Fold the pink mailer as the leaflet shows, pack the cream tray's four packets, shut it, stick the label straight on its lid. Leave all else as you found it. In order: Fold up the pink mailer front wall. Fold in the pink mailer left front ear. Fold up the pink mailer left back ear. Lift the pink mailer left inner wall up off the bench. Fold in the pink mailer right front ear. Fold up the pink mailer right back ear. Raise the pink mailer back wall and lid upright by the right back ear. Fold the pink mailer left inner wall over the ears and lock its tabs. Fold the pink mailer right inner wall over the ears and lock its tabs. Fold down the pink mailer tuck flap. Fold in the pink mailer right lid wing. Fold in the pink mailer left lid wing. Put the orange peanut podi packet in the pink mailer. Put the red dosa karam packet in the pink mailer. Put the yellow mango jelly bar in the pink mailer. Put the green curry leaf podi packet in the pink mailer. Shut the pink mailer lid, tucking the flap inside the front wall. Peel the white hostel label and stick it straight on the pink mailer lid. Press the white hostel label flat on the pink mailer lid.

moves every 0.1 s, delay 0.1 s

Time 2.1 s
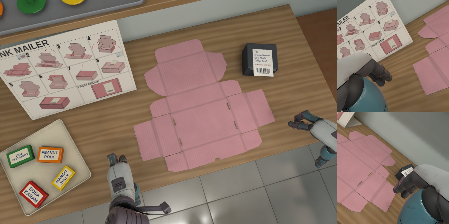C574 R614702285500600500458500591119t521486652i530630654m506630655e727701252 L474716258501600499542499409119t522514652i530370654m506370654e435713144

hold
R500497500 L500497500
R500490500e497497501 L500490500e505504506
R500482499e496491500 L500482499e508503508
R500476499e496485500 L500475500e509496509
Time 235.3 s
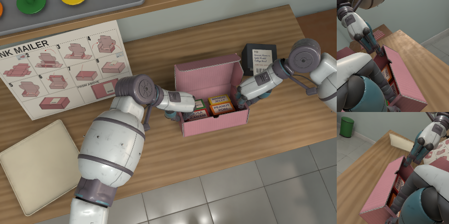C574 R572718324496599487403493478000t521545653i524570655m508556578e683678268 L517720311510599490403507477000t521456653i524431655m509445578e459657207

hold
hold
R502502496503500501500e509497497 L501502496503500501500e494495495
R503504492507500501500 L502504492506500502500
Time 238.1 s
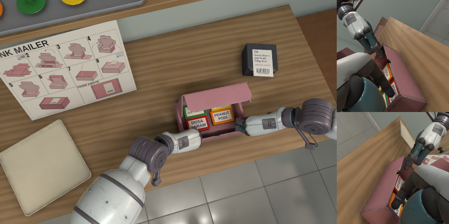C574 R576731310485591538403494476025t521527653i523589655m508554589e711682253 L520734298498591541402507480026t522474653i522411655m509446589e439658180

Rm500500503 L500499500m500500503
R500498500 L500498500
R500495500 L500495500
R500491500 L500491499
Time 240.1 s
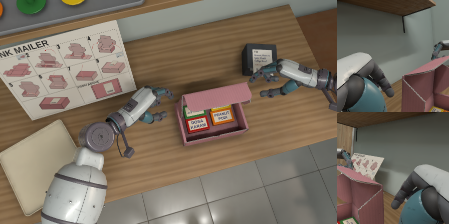C574 R581703335434575490438454563025t521527653i522589655m509554593e717684249 L504706318564575519470547417025t522473653i522410655m508446593e438678176

R481499493 L520499503
R493499496500500500500 L508500500
hold
hold
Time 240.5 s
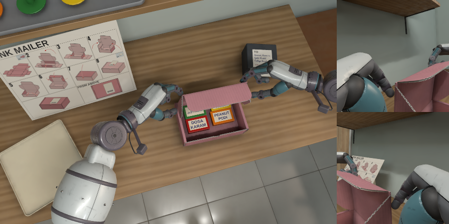C574 R574703333433574491439453564025t521527653i522589655m509554593e714683251 L511705320564574520472547416025t522473653i522410655m508446593e439679179

hold
hold
R492497499500501500500 L507499502500499499500
R486495498500502500500 L513500503499497499500
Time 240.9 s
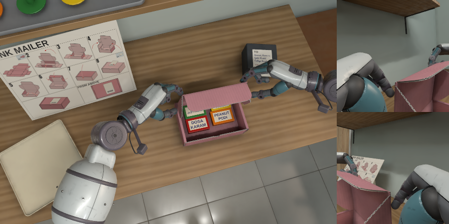C574 R574703334433574491439453564025t521527653i522589655m509554593e714683251 L511705320564574521473547416025t522473653i522410655m508446593e439680179

R486496496500502500500 L514501502
R492500495 L510501499
R496501493500499500500 L507502495501502501500
R500502490501497500500 L505502492502503501500
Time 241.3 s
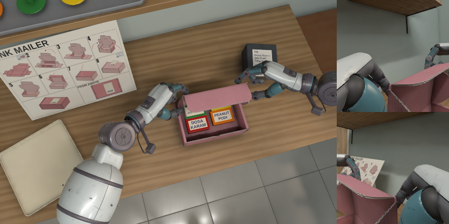C574 R569702332433574492441453565025t521527653i522589655m509554593e712681253 L516706320564574521475547415025t521473653i522410655m508446593e440679180

R501504489502495500500 L504504490502505501500
R501506488502494500500 L504505488502506501500
R501507488502494501500 L504506488502506500500
R502508487503495501500 L504508488502505500500i500501500e498507494
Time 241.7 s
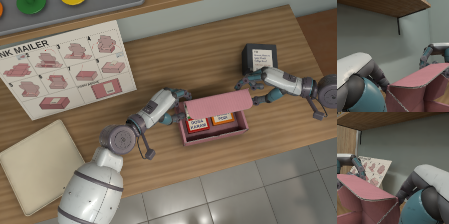C574 R569704327434574489436452560025t521527653i522589655m509554593e713684252 L518707316564574519468549419025t521473653i522410655m508446593e439682178

R502508488502496501500 L504509489502504500500t500500501
R503508489502496501500 L503508489502503500500
R502508490e504505496 L503508490502503500500i500502500
R501508491501498501500t500504500i500496500m500500499e504504496 L502508492
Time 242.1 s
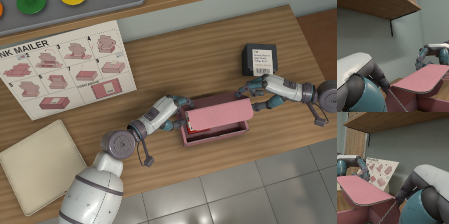C574 R570707322433574488434448554025t521527653i522590655m509554593e715689249 L519711311565573518464551422026t521474654i522410655m508446593e438685175

R501505495t501508499i501492499m500499496 L501505496
Rt500505499i500495499 Lt500500499
R500501500t500505499i500494499m500500496 Li500502500
Rt500501500i500496500m500500496 L500500500
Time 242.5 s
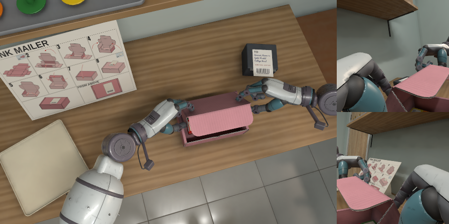C574 R571709321433573488433448553019t522532652i522587654m509553589e716690248 L520712309566573518463552423025t521474654i522411655m508446593e438687174

Rt500499501i500498500
Ri500499500m500501498
R500501499t500498501m500501500 L500501499501500500500
R501505495501499501500i500501500m500501502 L501505494502500499500
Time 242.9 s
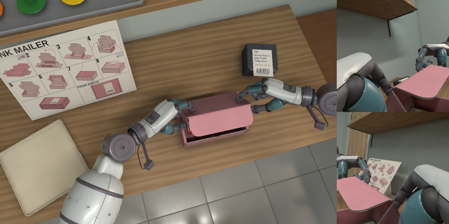C574 R571709321433573488433448553020t521531653i522587655m509554585e716690248 L520712309566573518463552423025t521474653i522411655m508446593e438687174

R502510490502499502500m500500503 L502510489502500498500
R503512489502500503500m500500503 L502512488503500498500i500501499
R503511491501500503500m500500503 L501511490503500498500
R503510494501500503500t501499500 L501511493502499498500
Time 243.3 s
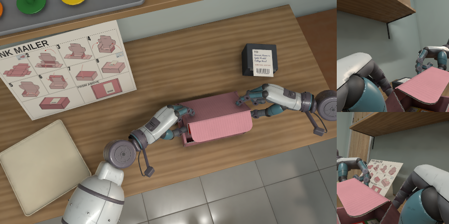C574 R571712317431571489435444551022t521529654i522589655m509554588e718694246 L521716305567571521464556425026t521474653i522411655m508446593e437691170

R502507497i500499500m500500502 L501509495502499498500
R503499501500501501500t500490502i499508502 L500507497t501497500i500502500
R505490505499501500500t500477502i499524502m500500502 L500504498501500499500t501494499i501505499m500500497
R505482510495502497500t500465500i500530500m500500502 Lm500501496
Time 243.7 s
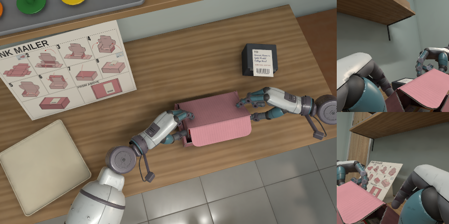C574 R573714316429570490437443552030t521524655i522594656m509554591e719697243 L521719303568569523466558426025t521473653i522410654m508446593e437696167

R503480513491504493500i500522498m500500502
R499480516487507490500t500482497i500515497 L500501500t500498500i500505500m500500496
R497483516485508488500e488463517
R495486515484509487500t500497499e483466518 Lm500500497
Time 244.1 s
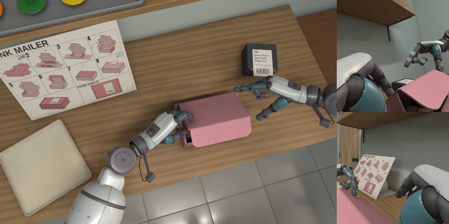C574 R574706322435575484435458564077t521492653i521624654m509554593e718685248 L521719303569569524466559427020t521469652i522412654m509446588e437697166

R494489515484509487500e482466517 Lt500498500i500505499m500499497
R492491514484509487500 Lm500500497
R491494512484509487500 Lt500499500i500503500m500499498
R488496511484509487500 Lt500501500i500502500
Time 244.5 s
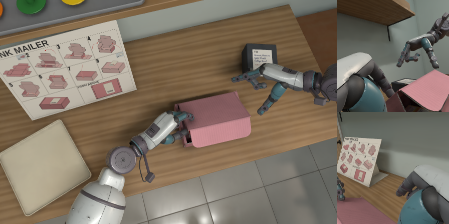C574 R571702327447580472439487578080t521490653i521626654m509554593e710672255 L521719303569569524466559427019t521469653i522413654m509446584e437697166

R487499511484508487500 Li500501500m500500502
R484504509484508487500 Lt500502501m500500503
R482508507484509487500 Li500501500m500500504
R480510505484508487500e459483516 Li500501500m500500504
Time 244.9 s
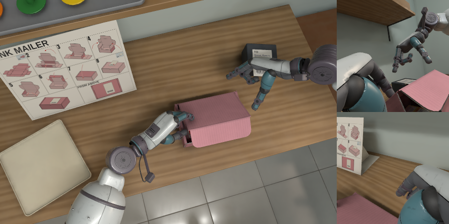C574 R566703330457579457449518584080t521490653i521626654m509554593e697664263 L521719303569569524466559426021t521470653i522413655m509446586e437697166

R479511505484508487500 Li500501500
R478512506485508487500 Li500501500m500500502
R478514505485508487500 Li500501500m500500502
R477515503484508487500
